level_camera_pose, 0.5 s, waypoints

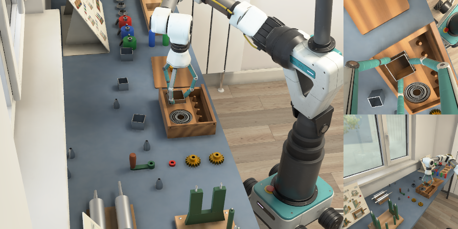R 56 1227 1562, -1 100 0, 64 0 -77, 56, tips 0 -36 199, 26 15 199, -32 18 199. Base. Camera 1287, 2 64 76, 100 -3 0
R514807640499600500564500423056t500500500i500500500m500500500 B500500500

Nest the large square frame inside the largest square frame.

R514807640500600501563501423061t500497500i502501500m497501500
